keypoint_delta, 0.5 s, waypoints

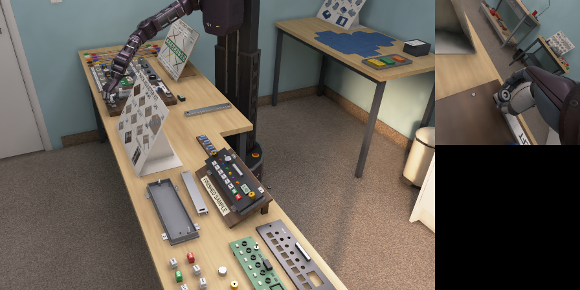R -525 886 1733, 0 100 -4, -61 -3 -79, 31, tips 13 18 105, 21 63 106, 4 62 106, -9 35 48, -18 32 46. Base. Camera 1707, 0 55 83, 100 0 0

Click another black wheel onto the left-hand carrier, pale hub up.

R501495500502500505496500498t500497500i500500499m501500500r500499506l501500501 B500500500
